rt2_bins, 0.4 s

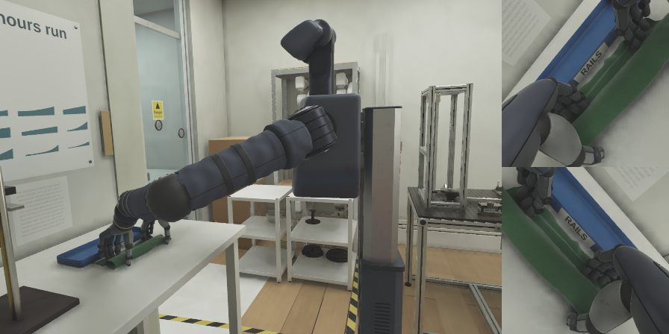R 620 5 16, 3 -1 -100, 99 10 3, 58, tips 15 10 124, 21 83 125, 4 83 125, -13 84 122, -28 86 109. L 645 160 16, 4 0 -100, -90 44 -3, 58, tips 15 -11 125, 21 -83 125, 4 -83 126, -13 -83 121, -28 -86 109. Base. Camera 1 976 421, 26 -95 -14, -97 -26 -4

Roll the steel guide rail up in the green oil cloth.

0 128 128 127 128 128 128 140 128 134 128 128 121 128 128 121 128 128 121 128 128 119 128 128 128 128 128 132 128 140 128 123 128 128 134 128 128 136 128 128 134 128 128 136 128 128 128 128
